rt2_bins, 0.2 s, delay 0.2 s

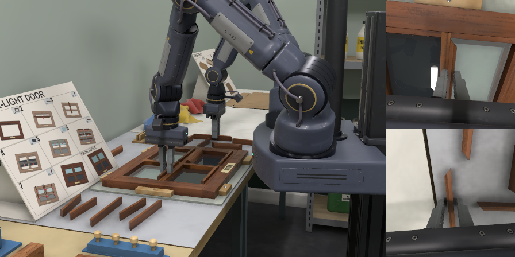R 311 -468 23, 1 0 -100, 20 98 0, 22. L 420 20 40, 3 -1 -100, 98 -21 3, 11. Base. Camera 200 1331 460, 11 -97 -22, -99 -11 -1

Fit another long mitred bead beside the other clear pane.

0 128 128 128 128 128 128 255 128 128 128 128 128 128 195 128 128 128
